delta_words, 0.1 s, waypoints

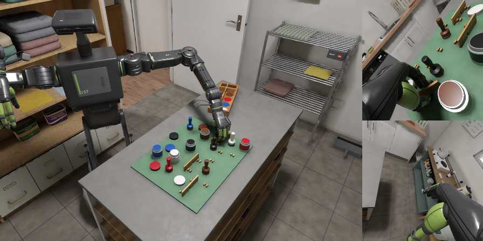R -593 528 702, 0 100 0, 34 0 -94, 96, tips 15 -12 123, 21 106 124, 4 106 125, -13 107 122, -28 104 102. L 195 866 961, 3 100 -7, -37 8 93, 19, tips 15 -28 124, 24 -62 125, 6 -63 125, -10 -40 66, -22 -39 60. Base. Camera 908, 0 62 78, 100 0 0

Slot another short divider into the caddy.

R right 0 tipaway 0 L down 2 away 1 close 7t500497500i500505500m500505500r500500499l500500500 B500500500
